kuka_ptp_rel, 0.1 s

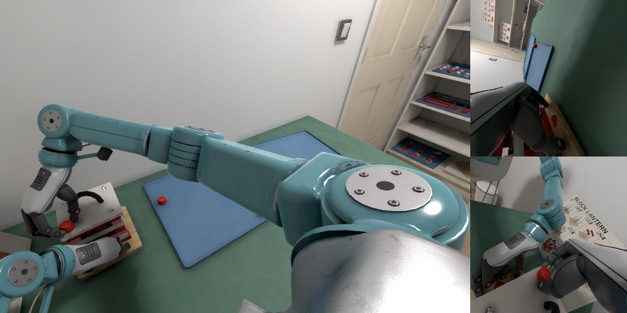R joints 80 20 -57 48 95 -87 -73, 594 -144 143, 0 0 -100, -10 100 0, 19, tips 14 30 124, 24 64 125, 6 64 124. L joints 71 -6 -84 51 91 -38 -82, 540 -167 24, 46 -22 -86, 40 92 -2, 46, tips 11 -5 124, 13 -88 125, 6 -43 73. Torso joints 291. Base. Head -59 37. Camera 118 -75 560, 41 -68 -60, -86 -52 0

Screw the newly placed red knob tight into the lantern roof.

R: PTP_REL {A1 -1.74, A2 3.65, A3 -0.49, A4 7.76, A5 -2.87, A6 5.55, A7 12.20}
R: GRIP(3.7)
R: SET_thumb({thumb_x 1.1, thumb_y -1.9, thumb_z 0.6})
L: PTP_REL {A1 0.00, A2 -0.06, A3 0.01, A4 -0.10, A5 0.02, A6 -0.02, A7 -0.05}
L: GRIP(45.4)
